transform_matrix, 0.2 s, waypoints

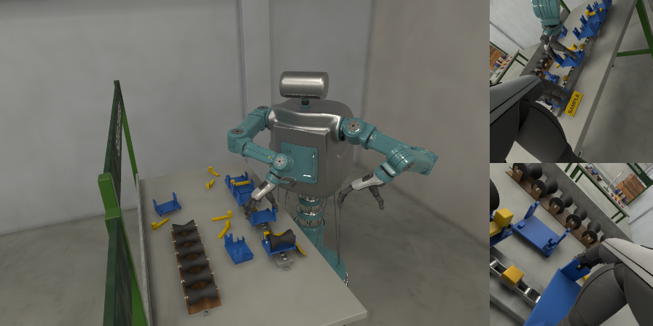R 530 41 90, 2 1 -100, 81 -59 1, 96, tips 15 -16 121, 21 109 123, 4 100 126. L 437 401 191, 0 0 -100, -34 94 0, 96, tips 15 22 118, 21 -115 119, 5 -115 120. Base. Camera 1491 703 849, -72 -55 -42, -59 81 -5
right matrix: 0.588 0.808 0.021 0.530 0.808 -0.589 0.010 0.041 0.021 0.011 -1.000 0.090; gripper: 0.096; thumb: 0.015 -0.016 0.121; index: 0.021 0.109 0.123; middle: 0.004 0.100 0.126
left matrix: -0.940 -0.342 -0.004 0.437 -0.342 0.940 0.000 0.401 0.004 0.002 -1.000 0.191; gripper: 0.096; thumb: 0.015 0.022 0.118; index: 0.021 -0.115 0.119; middle: 0.005 -0.115 0.120
base: 0.000 0.000 0.000

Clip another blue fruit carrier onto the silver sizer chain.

right matrix: 0.588 0.808 0.021 0.530 0.808 -0.589 0.009 0.041 0.020 0.011 -1.000 0.080; gripper: 0.091; thumb: 0.015 -0.004 0.124; index: 0.021 0.099 0.126; middle: 0.004 0.097 0.125
left matrix: -0.941 -0.339 0.003 0.437 -0.339 0.941 0.001 0.401 -0.004 0.000 -1.000 0.191; thumb: 0.016 0.022 0.118
